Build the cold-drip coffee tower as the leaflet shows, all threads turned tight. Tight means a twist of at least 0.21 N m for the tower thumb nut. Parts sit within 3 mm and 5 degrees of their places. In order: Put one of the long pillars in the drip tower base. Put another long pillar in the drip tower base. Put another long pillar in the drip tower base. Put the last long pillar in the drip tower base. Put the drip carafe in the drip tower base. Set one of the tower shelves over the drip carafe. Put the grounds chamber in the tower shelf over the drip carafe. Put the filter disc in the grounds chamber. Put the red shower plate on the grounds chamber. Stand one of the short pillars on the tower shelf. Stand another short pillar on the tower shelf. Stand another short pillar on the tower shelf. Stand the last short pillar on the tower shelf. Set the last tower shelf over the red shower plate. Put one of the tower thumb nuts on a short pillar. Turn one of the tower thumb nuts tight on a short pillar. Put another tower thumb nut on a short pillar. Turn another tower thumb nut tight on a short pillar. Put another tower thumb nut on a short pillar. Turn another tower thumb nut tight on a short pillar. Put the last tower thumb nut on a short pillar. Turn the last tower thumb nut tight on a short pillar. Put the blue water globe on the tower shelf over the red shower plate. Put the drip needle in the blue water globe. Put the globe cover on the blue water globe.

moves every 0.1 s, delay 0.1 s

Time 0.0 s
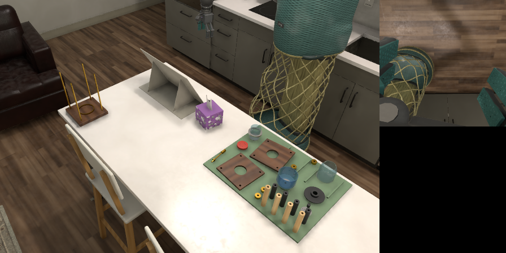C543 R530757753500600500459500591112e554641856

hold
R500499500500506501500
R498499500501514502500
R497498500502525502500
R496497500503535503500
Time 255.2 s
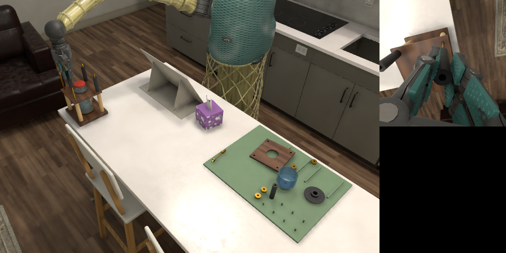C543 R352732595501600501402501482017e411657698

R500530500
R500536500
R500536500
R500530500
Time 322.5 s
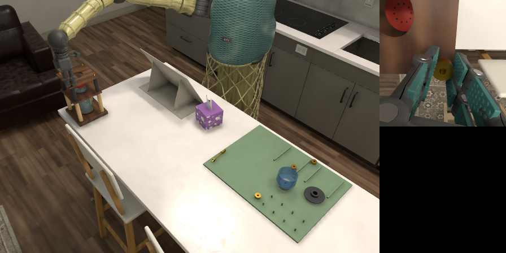C543 R352744595501600500534500406023e405670702

R500498501501552500500
R500498501501552500500
R500498500501552500500
R500498500501552500500
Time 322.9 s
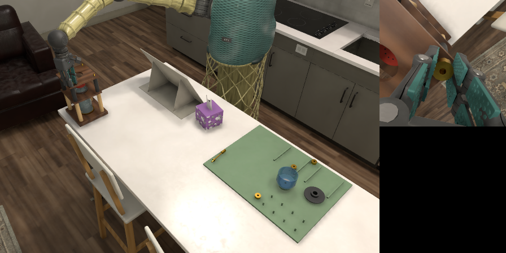C543 R352744595501600500457500409023e406667702

R500497500501552500500
R500497500501550500500
R500497501501538500500e507490494
R500497501501525500500
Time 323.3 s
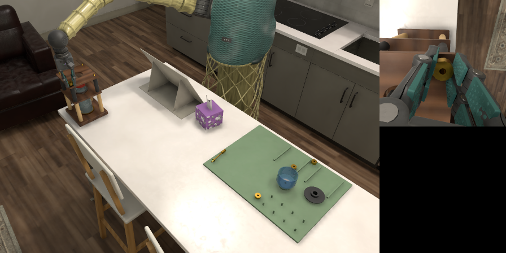C543 R352744595500600500406500466023e408664700

R501497501501519500500
R500497501501517500500
R500497501501517500500
R500497501501517500500
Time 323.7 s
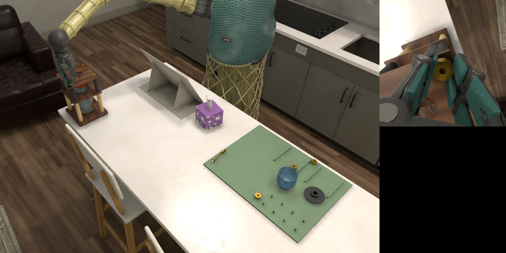C543 R352744595500600500400500499023e409661699

R501497500501510500500
R501497500500503500500
hold
R500497501
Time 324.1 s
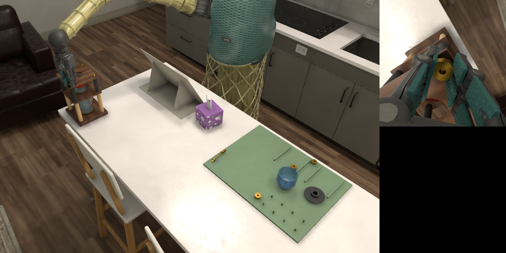C543 R352744595500600500401500515023e410661698

R501499500500500500500
hold
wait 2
R501498501500499500512
R500497501500498500500
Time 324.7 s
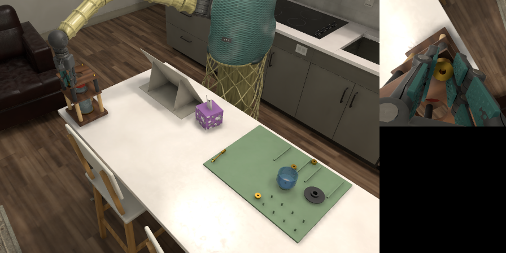C543 R352744595500600500401500515023e410661698

hold
R502498500500495500500
R502500499500477500500
R501500499500459500500
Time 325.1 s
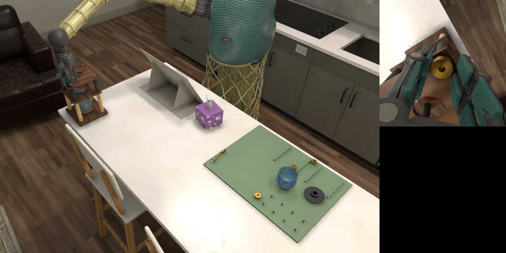C543 R351743595500600500401500511035e410661698

R501500500500451500500
R501500501500450500500
R501499500500450500500
R501498500499449500500
